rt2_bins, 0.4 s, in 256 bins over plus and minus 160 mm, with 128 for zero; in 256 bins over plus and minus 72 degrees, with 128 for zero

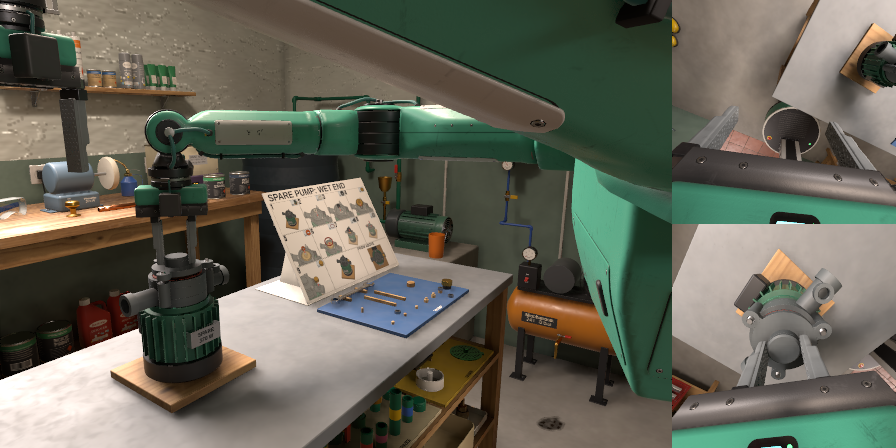R 753 -129 1039, 0 1 -100, -84 -54 -1, 39. L 658 193 1224, 0 0 -100, 0 -100 0, 110. Base. Camera 229 518 1265, 33 -92 -21, -94 -34 -1

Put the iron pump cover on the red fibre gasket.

0 128 128 125 128 128 127 133 128 128 128 128 128 128 0 128 128 128
